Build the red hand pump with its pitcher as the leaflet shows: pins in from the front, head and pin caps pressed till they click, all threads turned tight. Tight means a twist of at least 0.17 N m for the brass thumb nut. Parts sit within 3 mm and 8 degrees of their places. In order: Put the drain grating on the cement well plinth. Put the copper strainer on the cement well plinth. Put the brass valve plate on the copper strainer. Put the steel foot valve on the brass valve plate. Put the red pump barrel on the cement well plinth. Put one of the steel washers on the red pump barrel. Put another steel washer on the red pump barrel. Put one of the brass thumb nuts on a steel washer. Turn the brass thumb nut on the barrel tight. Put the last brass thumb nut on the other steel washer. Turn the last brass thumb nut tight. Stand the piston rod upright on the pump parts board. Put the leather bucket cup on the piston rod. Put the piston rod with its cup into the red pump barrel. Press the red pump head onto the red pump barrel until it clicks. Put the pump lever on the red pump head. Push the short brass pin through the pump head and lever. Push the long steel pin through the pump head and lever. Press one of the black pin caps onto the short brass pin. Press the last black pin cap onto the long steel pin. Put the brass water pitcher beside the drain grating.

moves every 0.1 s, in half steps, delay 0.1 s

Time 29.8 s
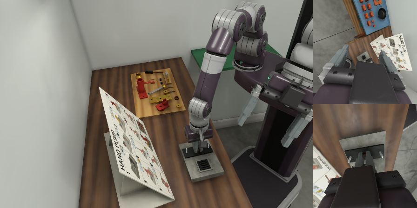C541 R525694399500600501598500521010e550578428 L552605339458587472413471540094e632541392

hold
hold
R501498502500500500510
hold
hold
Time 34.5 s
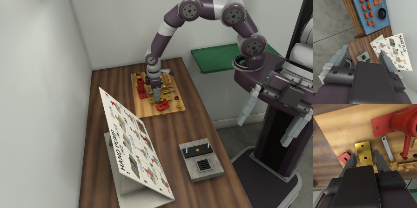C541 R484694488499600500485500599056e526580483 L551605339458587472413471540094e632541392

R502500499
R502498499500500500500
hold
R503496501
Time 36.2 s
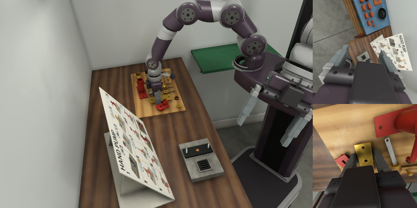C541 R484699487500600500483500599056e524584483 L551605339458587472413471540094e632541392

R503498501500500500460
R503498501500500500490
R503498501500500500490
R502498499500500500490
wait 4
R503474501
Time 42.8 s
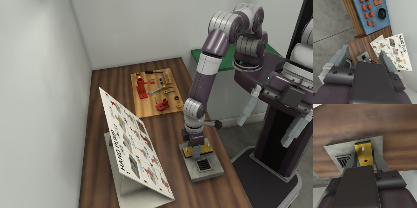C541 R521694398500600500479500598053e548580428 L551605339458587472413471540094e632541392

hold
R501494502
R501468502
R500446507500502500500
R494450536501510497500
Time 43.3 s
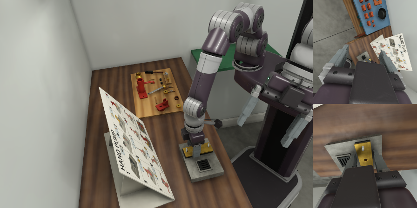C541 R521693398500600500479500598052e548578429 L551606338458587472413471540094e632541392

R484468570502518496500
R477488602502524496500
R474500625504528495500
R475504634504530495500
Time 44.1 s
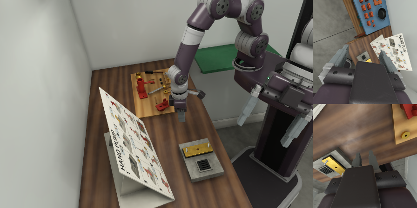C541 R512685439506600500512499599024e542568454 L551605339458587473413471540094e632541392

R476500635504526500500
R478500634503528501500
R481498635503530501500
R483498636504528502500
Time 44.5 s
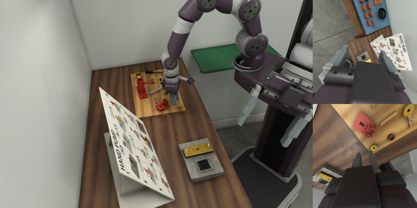C541 R506685467507600499531499595024e537567471 L551605339458587473413471540094e632541392

R486500636504528502500
R488500635504528502500
R486498636504526502500
R486498636504526502500
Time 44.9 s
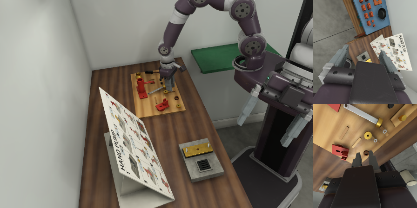C541 R503685492506600498548499588024e536569488 L551605339458587473413471540094e632541392

R486496636504528502500
R488494635505530504500
R489496633506530506500
R493504616505528504500
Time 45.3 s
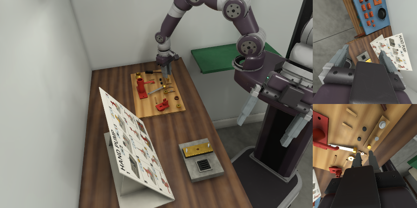C541 R499685525503600498567499574024e537574504 L551605339458587472413471540094e632541392

R497516593503522505500
R500530554502512503500
R501536521504504502500
R501526502
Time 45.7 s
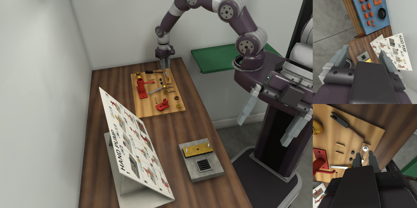C541 R498688544501600498578501563024e537581515 L551605339458586472413471540094e632541392

hold
hold
hold
hold
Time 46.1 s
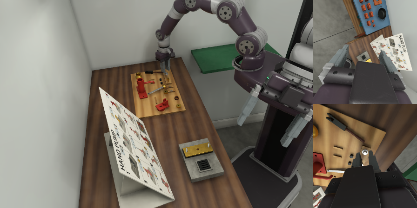C541 R498692544500600500578500563024e536583515 L551605339458587472413471540094e632541392

hold
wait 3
R504504500
R503512498
R503520498
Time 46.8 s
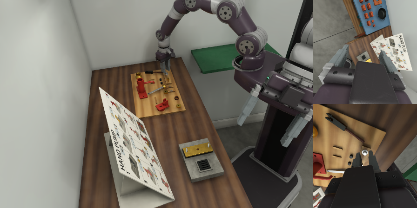C541 R498693544500600500578500563024e536583515 L551605339458587472413471540094e632541392

R502522499
R503514501
R502504499
hold
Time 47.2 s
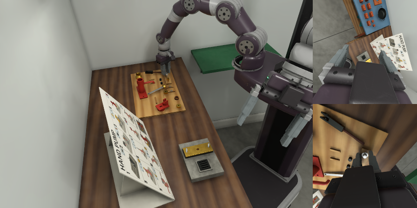C541 R498697544500600500578500563024e535586516 L551605339458587472413471540094e632541392

hold
R503498501500500500476
hold
hold
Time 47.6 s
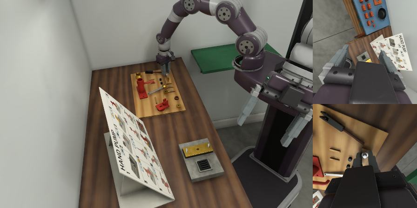C541 R498697544500600500578500563011e535586516 L551605339458587472413471540094e632541392

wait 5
R503496498
hold
hold
R502498499
hold
R502494499
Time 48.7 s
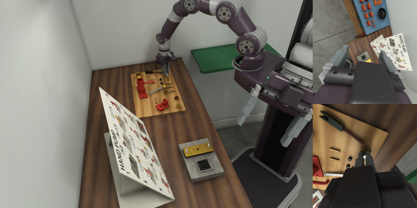C541 R498697544500600500578500563011e535586516 L551605339458587472413471540094e632541392

R502474499
R502452496
R504440476500504500500
R509440448501508497500
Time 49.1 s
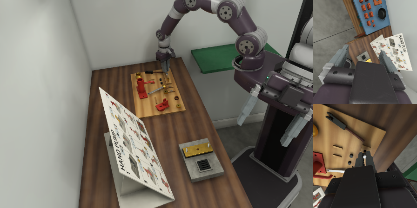C541 R498690543500600500578500562011e536583515 L551605339458587472413471540094e632541392

R511448417502512496500
R515458393502512496500
R517474380500512496500
R519488377497512495500
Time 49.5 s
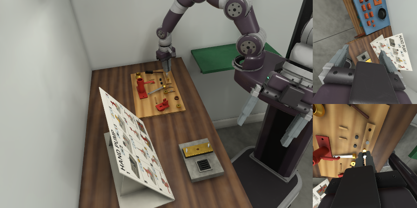C541 R501680525502600503583497556011e539571503 L551605339458587472413471540094e632541392

R521500376497510495500
R520506374498510497500
R520508374498510497500
R520506374497510499500
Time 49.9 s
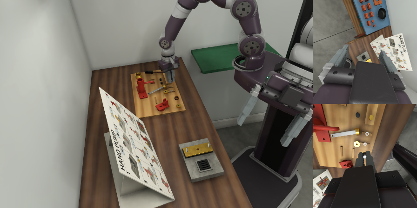C541 R504681498505600503587495549011e540566489 L551605339458587472413471540094e632541392

R523502374497510499500
R523498374497510499500
R524498376497512499500
R526498375498512501500
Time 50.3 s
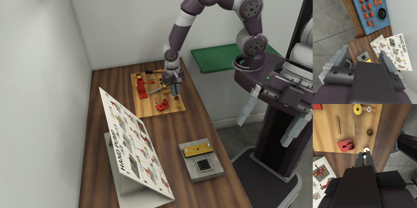C541 R508681472505600503590494542011e541564474 L551605339458587472413471540094e632541392

R528498376498510501500
R531498377498510501500
R531498377497510499500
R531500377496510500500
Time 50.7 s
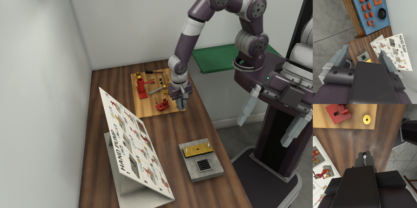C541 R514681445505600503594495535011e544564459 L551605339458587472413471540094e632541392

R531500377497510502500
R528498376498510504500
R529496378496512505500
R530498379495512503500
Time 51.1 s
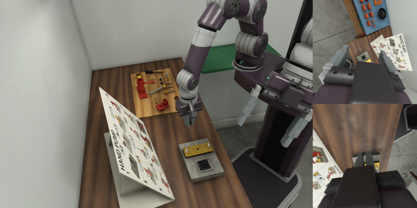C541 R519681423503600503596496529011e549566445 L551605339458587472413471540094e632541392

R528504395495510503500
R525516417497508502500
R514532454
R504542484
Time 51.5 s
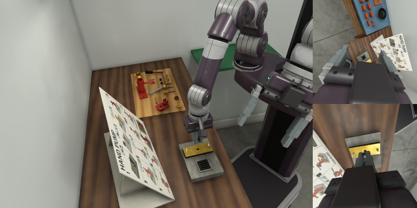C541 R525683399501600501598499521011e553570433 L552606338458587472413471540094e632541392

R501530497
hold
hold
hold
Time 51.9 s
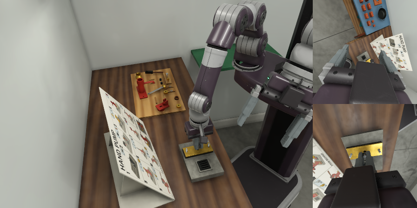C541 R525689398501600500598499521011e551575430 L551606339458587472413471540094e632541392

hold
hold
R499500503
hold
hold
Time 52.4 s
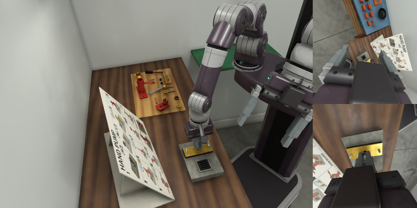C541 R525689398501600500598499521011e551575430 L551606338458587472413471540094e632541392

hold
hold
R501498502
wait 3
R501504502
R502508503
R501512502
R501512502
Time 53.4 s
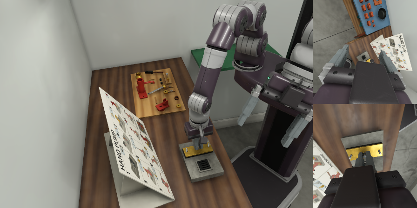C541 R525690399501600500598499521011e551575430 L552605339458587472413471540094e632541392

R501508502
hold
hold
hold
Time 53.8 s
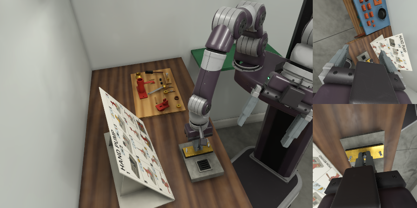C541 R525692399501600500598499521011e550577429 L552605339458587472413471540094e632541392

R501498502500500500510
hold
hold
hold
R503486501
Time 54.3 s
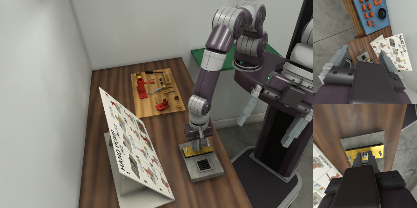C541 R525692399501600500598499521021e550577429 L551605339458587472413471540094e632541392

R503464501
R491452517500492500500
R474458541500478500500
R455470569500464500500
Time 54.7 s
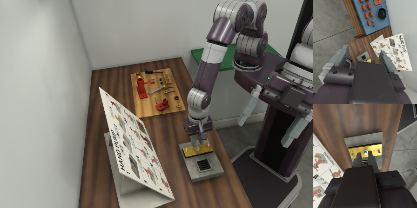C541 R524685401501600500597499525021e552572432 L552606338458587473413471540094e632541392

R442480593501452502500
R435486606501446502530
R436488611501446502500
R436486611502448503500
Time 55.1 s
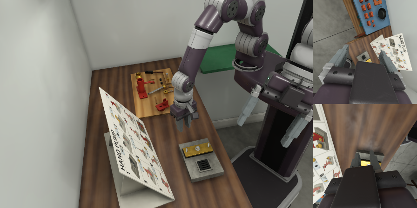C541 R511681421500600499582500557045e547568443 L551606339458587473413471540094e632541392

R435484609503450505500
R432482608503450505500
R433482610503448505500
R436482611501448506500
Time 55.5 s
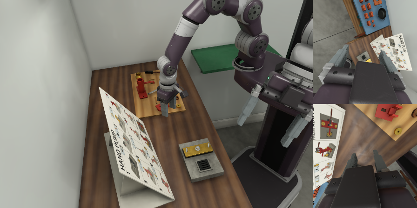C541 R499678441498600499559502581051e541566457 L551605339458587473413471540094e632541392

R438484611501448506500
R439484613502448508500
R442484614502448508500
R443484616504448507500
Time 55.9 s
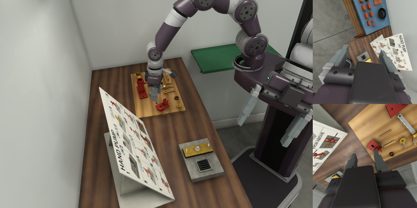C541 R485675464495600498524504597051e536566470 L551605339458587472413471540094e632541392

R443482616505448509500
R444480613503448510500
R444478613502446511500
R450486604501448513500
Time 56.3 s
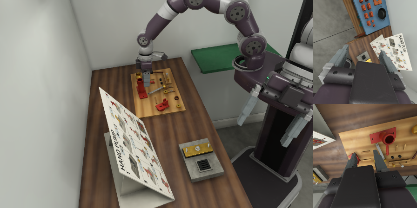C541 R471671491490599495480503598051e532570483 L551605339458587472413471540094e632541392

R460500589501452513500
R474514562501466509500
R489530528
R499532505
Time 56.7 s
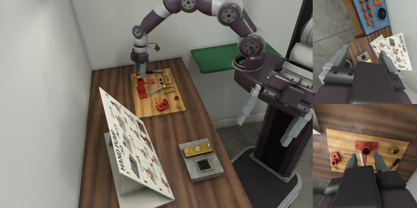C541 R463672508486599491452501588051e528576494 L551605339458586472413471540094e632541392

hold
R502502499501500502500
hold
hold
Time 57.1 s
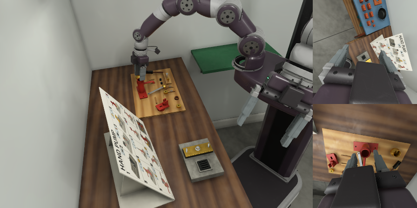C541 R463675508485598491452501588051e527579495 L551606339458587472413471540094e632541392

hold
hold
R503496498
hold
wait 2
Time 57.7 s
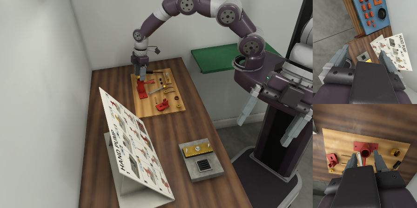C541 R463675507485598491452501588051e527579495 L551605339458587472413471540094e632541392

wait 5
R502506499
R502514499
R503520501
R501524502
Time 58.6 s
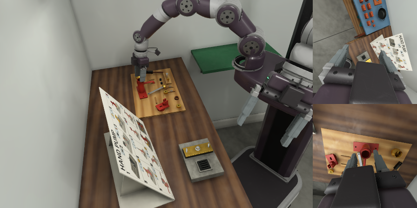C541 R463678507485598491452501588051e526580495 L551605339458587472413471540094e632541392

R503528501
R503526501
R502514499
R502504499
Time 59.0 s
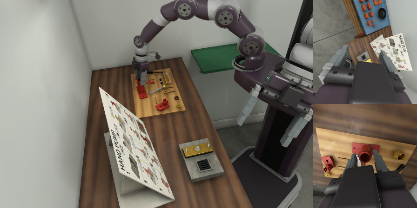C541 R463684508485598491452501588051e524584496 L551605339458587472413471540094e632541392

hold
R503496501502500499460
R503496501502500499460
R502498499500500500462
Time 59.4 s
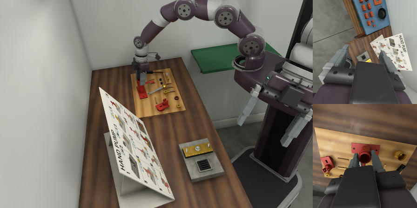C541 R463684508486599492452500588038e524584496 L551605339458587472413471540094e632541392

hold
hold
hold
R502474499
R506452494500502500500
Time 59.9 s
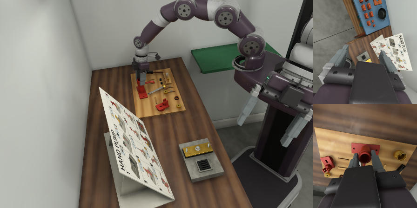C541 R463684508486599492452500588038e524584496 L551605339458587472413471540094e632541392

R515446470502512499500
R530452440501526497500
R544464413502538496500
R554474395501546495500
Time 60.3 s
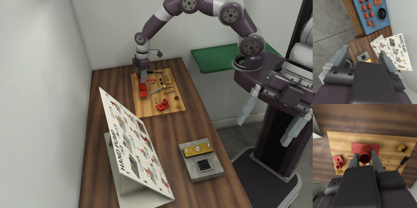C541 R467674499486599495465500594038e528576491 L551605339458587472413471540094e632541392

R559480388500548496500
R562478389500546496500
R562478389498542497500
R561478387498542497500
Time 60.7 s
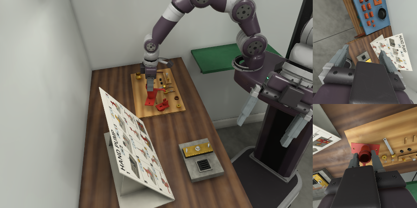C541 R479671475487599501498499600038e536566477 L551605339458587472413471540094e632541392

R562480386498544497500
R563482388498544497500
R566482388499546498500
R567482390501546497500
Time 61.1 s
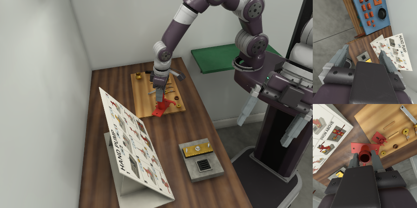C541 R492668451490599504531500595038e544561464 L551605339458587472413471540094e632541392

R568484392502544499500
R570486391500542500500
R570486391501542502500
R570484391501544502500
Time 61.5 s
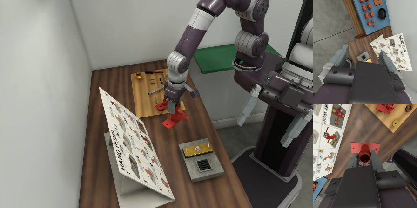C541 R506665428491599509560498580038e551559452 L551605339458587472413471540094e632541392

R568482392500546504500
R567482394500548504500
R560494410500544504500
R548508429500534504500
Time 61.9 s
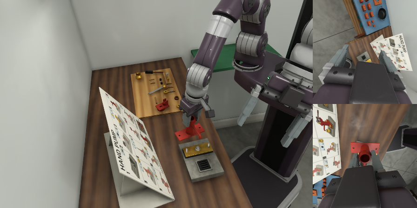C541 R519663408492599513581499559038e558560440 L551605339458587472413471540094e632541392

R529526459499518503500
R511536487
R500526500500502500500
hold
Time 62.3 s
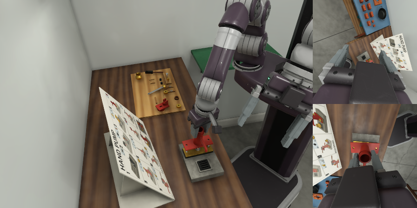C541 R525669398492599515589500545038e560565433 L552606338458587472413471540094e632541392

R501496502
hold
hold
hold
hold
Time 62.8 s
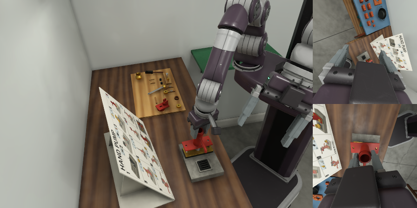C541 R525670398492599515589500545038e559566432 L551606338458587472413471540094e632541392

R499496503
hold
R502496503
hold
hold
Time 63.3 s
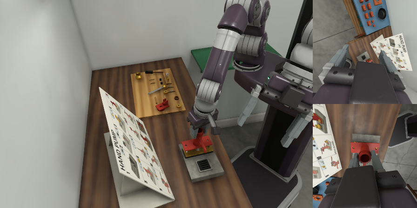C541 R525670399492599515589500545038e559566432 L551606338458587472413471540094e632541392

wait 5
R502500499492504495500
R501504497488508491500
R500502500490506494500
R501502502
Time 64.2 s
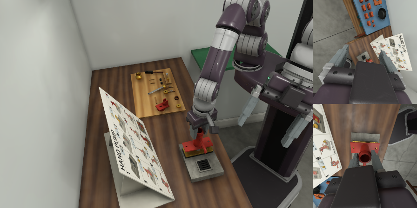C541 R525670398496599511591499542038e558566433 L552606338458587473413471540094e632541392

R503504501
R503510501
R501512502
R501512502
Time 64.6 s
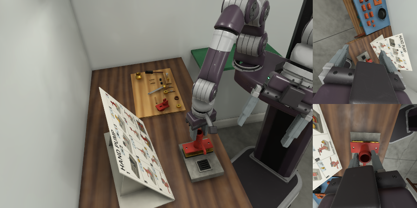C541 R525673398497600509591499541038e557567433 L552605339458587472413471540094e632541392

R501512502
R503512501
hold
R501498502
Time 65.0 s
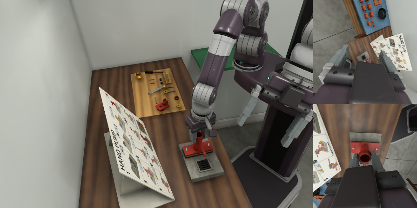C541 R525676398497600509591499541038e556569432 L551606339458587472413471540094e632541392

hold
hold
R501498502500500500510
R501498502500500500509
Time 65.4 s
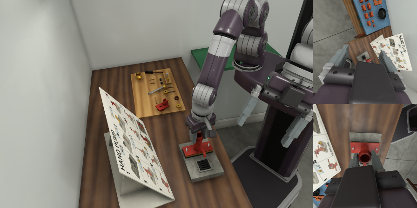C541 R525676398497600509591499541038e556569432 L551606339458587472413471540094e632541392

hold
hold
R503498501
R503484501
R501468502
